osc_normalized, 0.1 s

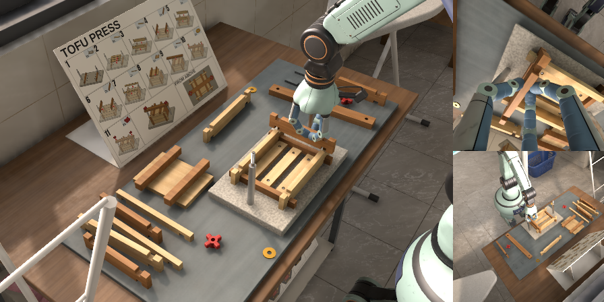R 326 -57 103, 3 -8 -100, 1 100 -8, 7, tips 0 -16 146, 6 7 143, -6 7 143. Base. Camera -28 767 848, 43 -60 -68, -81 -59 1

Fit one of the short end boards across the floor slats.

[0.000, -0.001, -0.015, 0.000, 0.000, 0.000, 1.00, 0.000, 0.000, 0.000, 0.000, 0.000, 0.000, 0.000, 0.000, 0.000, 0.000, 0.000, 0.000]
